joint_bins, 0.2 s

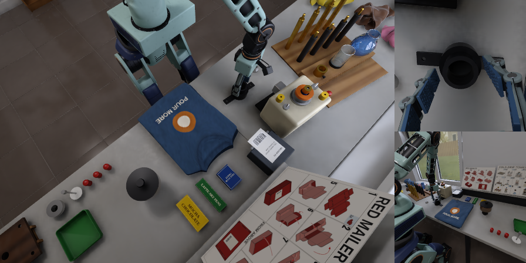R joints 19 49 46 122 -63 38 -120, 412 134 63, 1 -1 -100, 21 -98 1, 75. Torso joints 355. Base. Camera 651 -308 759, -29 22 -93, 68 73 -4

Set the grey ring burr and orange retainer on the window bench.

130 126 130 129 131 129 126 139 128 128 128 128
